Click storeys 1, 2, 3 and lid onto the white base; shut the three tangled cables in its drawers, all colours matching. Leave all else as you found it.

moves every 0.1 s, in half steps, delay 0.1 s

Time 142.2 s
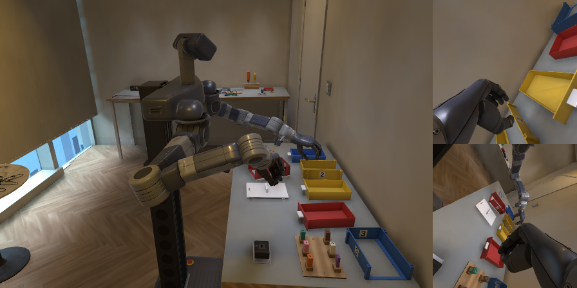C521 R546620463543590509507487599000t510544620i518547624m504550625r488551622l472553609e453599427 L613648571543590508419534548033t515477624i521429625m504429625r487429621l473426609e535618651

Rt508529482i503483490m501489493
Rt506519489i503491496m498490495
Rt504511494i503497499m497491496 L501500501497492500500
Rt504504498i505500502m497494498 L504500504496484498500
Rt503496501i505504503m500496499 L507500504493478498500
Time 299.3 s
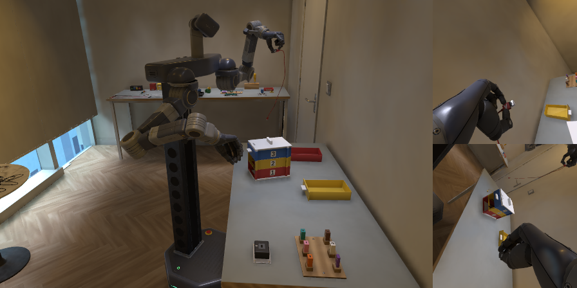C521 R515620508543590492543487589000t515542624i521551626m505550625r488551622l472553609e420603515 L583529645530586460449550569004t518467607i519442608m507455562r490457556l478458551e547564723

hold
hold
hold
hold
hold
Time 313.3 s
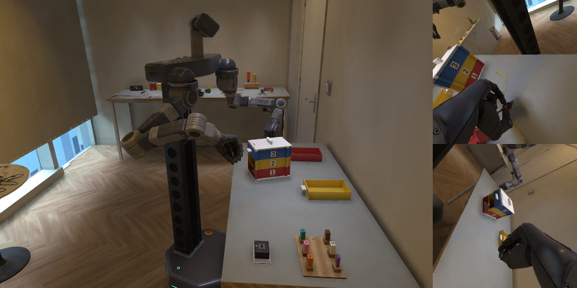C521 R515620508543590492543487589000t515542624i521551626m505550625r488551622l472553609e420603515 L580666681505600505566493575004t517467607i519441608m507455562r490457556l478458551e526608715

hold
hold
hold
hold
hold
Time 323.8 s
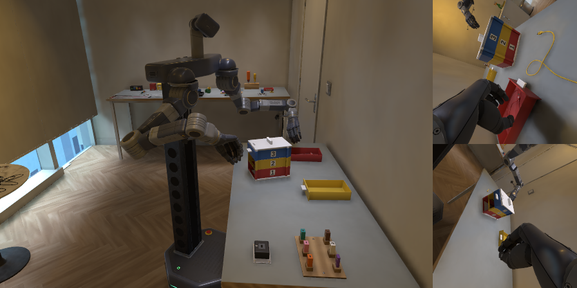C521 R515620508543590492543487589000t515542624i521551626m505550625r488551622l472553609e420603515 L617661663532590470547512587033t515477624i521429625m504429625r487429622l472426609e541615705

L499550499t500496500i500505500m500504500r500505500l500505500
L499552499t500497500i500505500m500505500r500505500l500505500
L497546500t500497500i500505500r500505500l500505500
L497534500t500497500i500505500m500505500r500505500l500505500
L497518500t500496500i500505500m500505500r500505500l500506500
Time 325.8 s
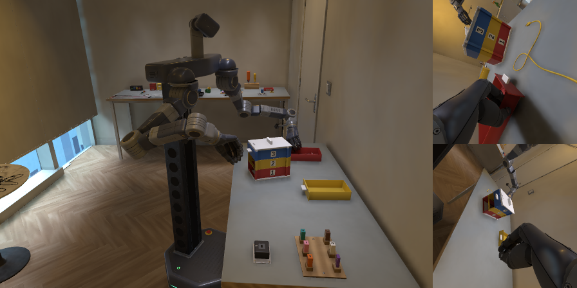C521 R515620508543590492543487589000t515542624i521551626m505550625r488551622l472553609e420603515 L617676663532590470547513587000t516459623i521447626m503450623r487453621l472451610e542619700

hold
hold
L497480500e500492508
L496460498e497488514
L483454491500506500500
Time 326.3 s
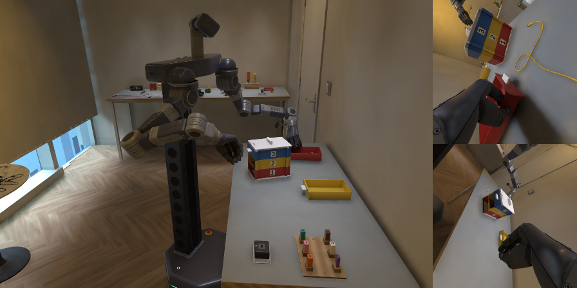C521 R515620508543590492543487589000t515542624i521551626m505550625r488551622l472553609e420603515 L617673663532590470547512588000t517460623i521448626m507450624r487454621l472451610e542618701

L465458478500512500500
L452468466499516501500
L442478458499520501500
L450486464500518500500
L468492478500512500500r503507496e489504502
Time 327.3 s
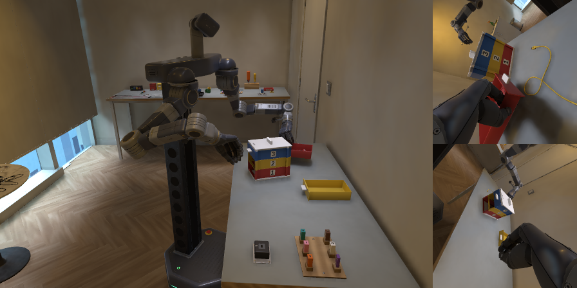C521 R515620508543590492543487589000t515542624i521551626m505550625r488551622l472553609e420602515 L603664652526590465561512578000t517460623i522448626m507450624r488454621l472451610e535620703

B499497505
B498491514
B496484524
L496496498499500499500 B495477533
Lt505456470r501506496 B494471542
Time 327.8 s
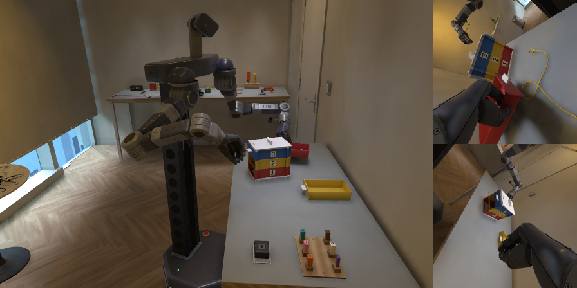C521 R517620508543590494539488591000t515542624i521551626m505550625r488551622l472553609e421602510 L599664655527590466558513581000t517460623i522448626m507450624r489454621l472451610e529620702

B493466550
L497498497 B492461557
B492457563
B492454568
B491451572
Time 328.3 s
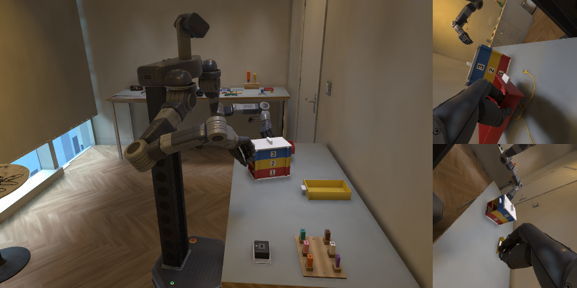C521 R527620502544590504518487598000t515542624i521551626m505550625r488551622l472553609e432602486 L574664664535590473538513592000t517460623i522448626m507450624r489453621l472451610e498620695

B491448576
B491447578
B491447578
B490448577
B491449576
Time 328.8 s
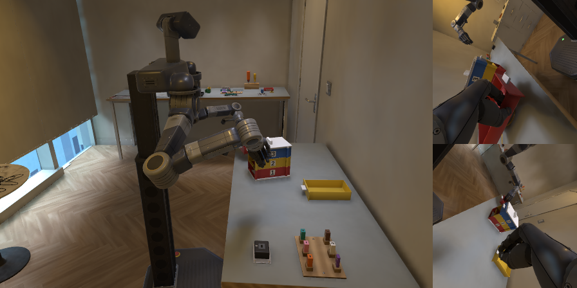C521 R543620498541590517488487598000t515542624i521551626m505550625r488551622l472553609e456602456 L539664667541590485509513599000t517460623i522448626m507450624r489453621l472451610e459620675

B491451573
B492454568
B492458562
B492462556
B493467549
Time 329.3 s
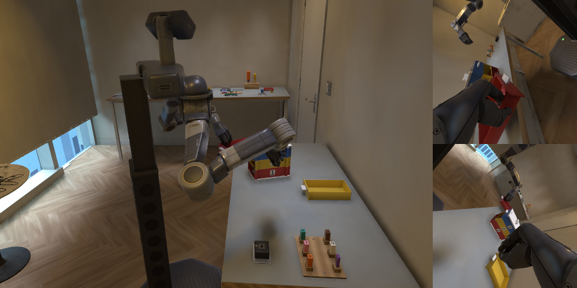C521 R556620499535590526464487593000t515542624i521551626m505550625r488551622l472553609e486602435 L511664662544590495485513598000t517460623i522448626m507450624r489453621l472451610e428620647

B494472541
Li496534479m499513492r500505497 B495478533
B497485524
B498491513
Lt505457471m501510494r502507496
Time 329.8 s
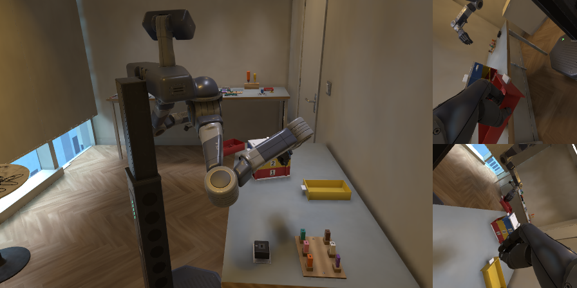C521 R564620501531590531451487586000t515542624i521551626m505550625r488551622l472553609e503602428 L495664655544590502470512595000t516460623i521448626m503450623r487453621l472451610e415620629

hold
Lm502509495
Lr501506497
hold
hold
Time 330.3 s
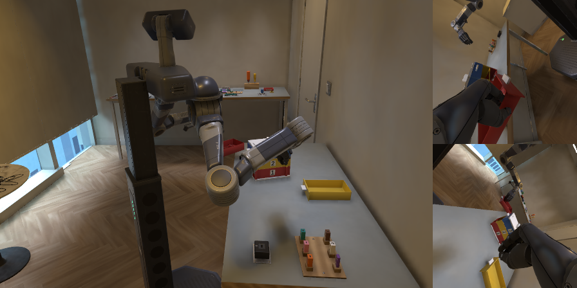C521 R564620502531590531451487586000t515542624i521551626m505550625r488551622l472553609e504602427 L494664656544590502470513595000t516460623i521448626m502451623r488453621l472451610e414620628

hold
L494498479500506500500
L489498456500512500500
L484498430500518500500
L482500410501522501500
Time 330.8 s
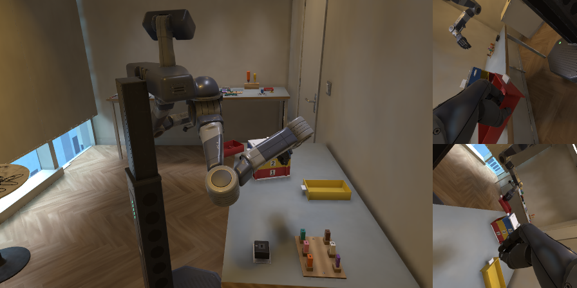C521 R564620502531590531451487586000t515542624i521551626m505550625r488551622l472553609e504602427 L493664649544590499476512596000t516460623i521448626m502451624r488453621l472451610e413621626

L485502402501524501500e484516460
L491504399499526501500t505457471i496535478e489514464
L499510400499528501500e495512474
L511514400501530501500e493496501
L519516403501528501500e495480530
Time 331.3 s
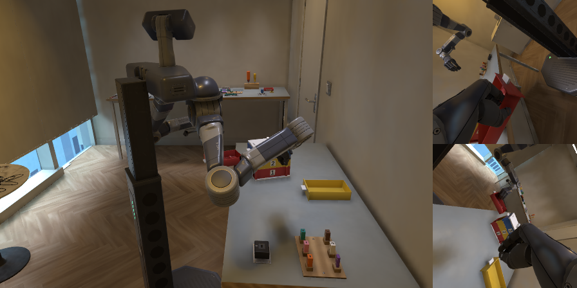C521 R564620501531590531451487586000t515542624i521551626m505550625r488551622l472553609e504602427 L491666621541591490500511599000t516460623i521448626m502451624r488453621l472451610e410626615

L523518410499526501500e512488530
L531518433499520501500
L537514457499514501500t504457472m503510494
L536510480
L531506495
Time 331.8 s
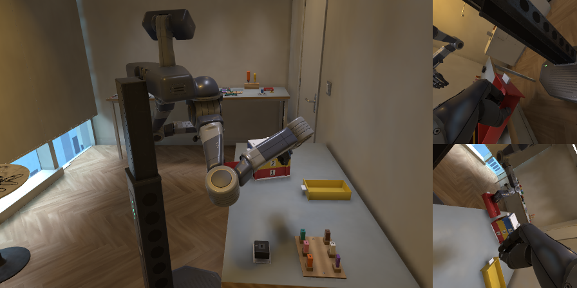C521 R564620501531590531451487586000t515542624i521551626m505550625r488551622l472553609e504602427 L500671602536592482520511597000t516460623i521448626m502451624r488453621l472451610e415625621

L517502501
L504500502500500497500
hold
hold
hold
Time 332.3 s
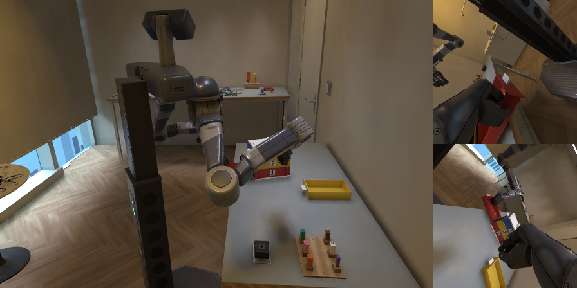C521 R564620501531590531451487586000t515542624i521551626m505550625r488551622l472553609e504602427 L503672602537591482520511597000t516460623i521448626m502451624r488453621l472451610e419626622

hold
hold
L496498501
L496500501
Lt504457472i496536477m503511493
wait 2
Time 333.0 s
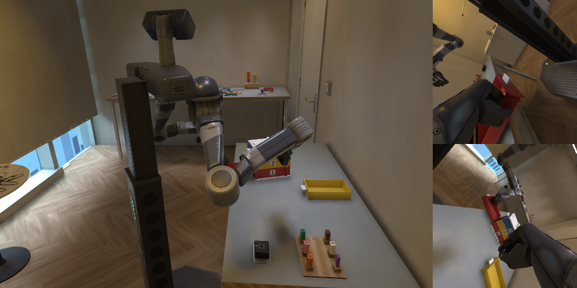C521 R564620501531590531451487586000t515542624i521551626m505550625r488551622l472553609e504602427 L503672603537591483520511597000t516460623i521448626m504450624r488453621l472451610e419626622

L503498503499500501500
L508498506
L510498505497500500500
L510498502
L507500502
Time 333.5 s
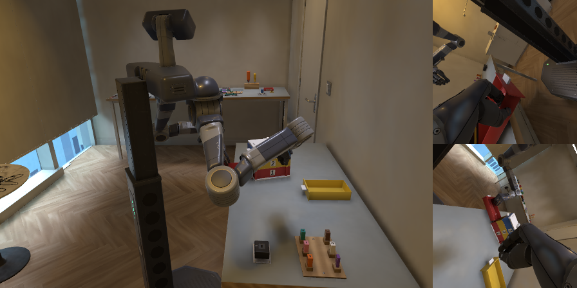C521 R564620501531590531451487586000t515542624i521551626m505550625r488551622l472553609e504602427 L505672603536591481519512597000t516460623i521448626m505450624r488453621l472451610e421626623

hold
L500498503
L498498504500498500500
L497498503
L497498500500498500500
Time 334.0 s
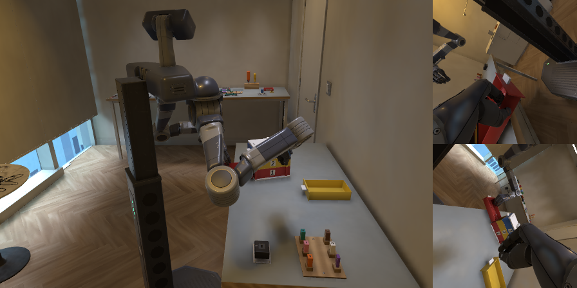C521 R564620501531590531451487586000t515542624i521551626m505550625r488551622l472553609e504602427 L506672604536591481519512597000t516460623i521448626m505450624r488453621l472451610e423626624

L497498497500494500500
L499498493500492497500
L503500492500494497500
L507500490500494500500
L512498492500494500500
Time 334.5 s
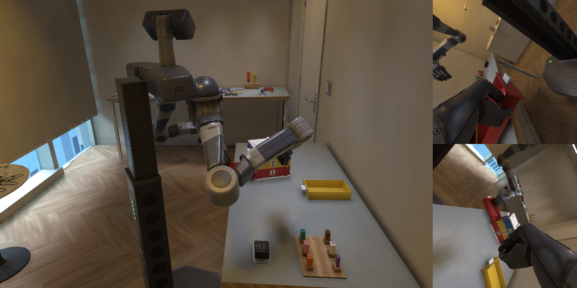C521 R564620501531590531451487586000t515542624i521551626m505550625r488551622l472553609e504602427 L506672603538591483514512598000t516460623i521448626m505450624r488453621l472451610e421627622

L514498495500496500500
L511498498
hold
hold
hold
L510500502499498499500
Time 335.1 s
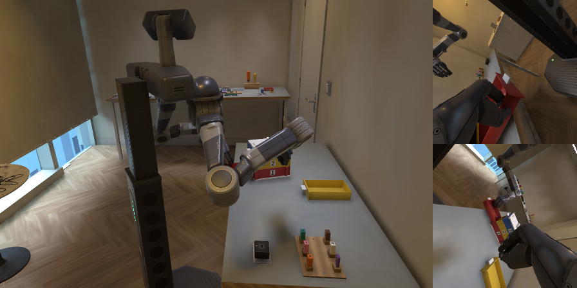C521 R564620501531590531451487586000t515542624i521551626m505550625r488551622l472553609e504602427 L510672602537591485511512599000t516460623i521448626m505450624r488453621l472451610e423628622

L524500502499496496500
L534500504
L542498507
L546500509500500500500
L546500509
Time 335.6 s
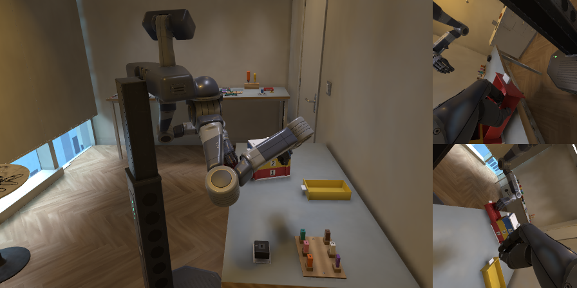C521 R564620501531590531451487586000t515542624i521551626m505550625r488551622l472553609e504602427 L516672603539591485510512599000t516460623i521448626m505450624r488453621l472451610e429628624

L538498508
L527496505
L513498502
hold
L499498501
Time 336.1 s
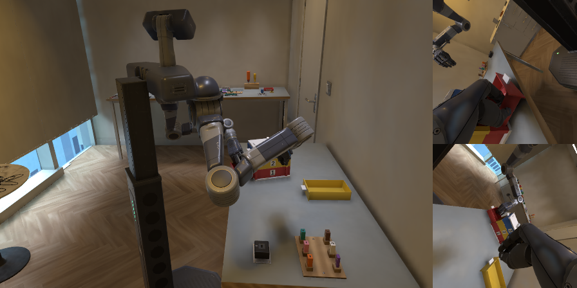C521 R564620501531590531451487586000t515542624i521551626m505550625r488551622l472553609e504602427 L527672605538591485510512599000t516460623i521448626m505450624r488453621l472451610e438626629

hold
Lt502466482i497528484m500508495r501505498
Lt500488496i499510496m500503499r500502499
Lt500501500i500499500m500499500r500499500l500499500
Lt500502500i500498500m500498500r500498500l500497500
Lt500502500i500497500m500497500r500496500l500496500
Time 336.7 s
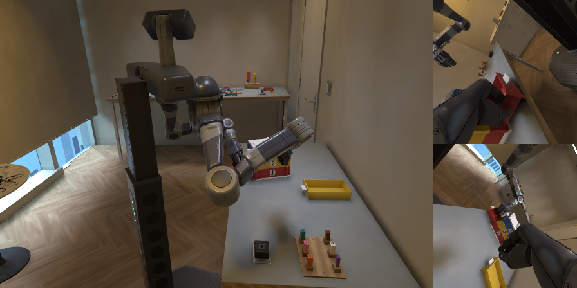C521 R564620501531590531451487586000t515542624i521551626m505550625r488551622l472553609e504602427 L527672605539591485510512599000t516462624i521447626m506449624r487452622l472450610e438626629

Lt500503500i500496500m500496500r500495500l500495500
Lt499512500i500483500m499487501r500487500l500485500
Lt499512500i500486499m499486501r500482501l500483500
Lt499508501i500491499m499489501r500486500
Lm499495500r500492500l500493500
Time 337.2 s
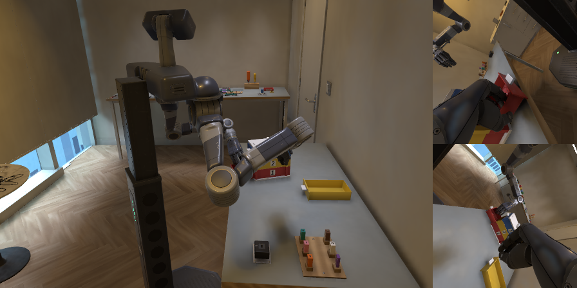C521 R564620501531590531451487586000t515542624i521551626m505550625r488551622l472553609e504602427 L527672605539591485510512599022t515472624i521433626m505437625r487439622l472436610e438626629

Lm499498500
hold
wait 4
L497496500
L494480500e497492511
L489462500
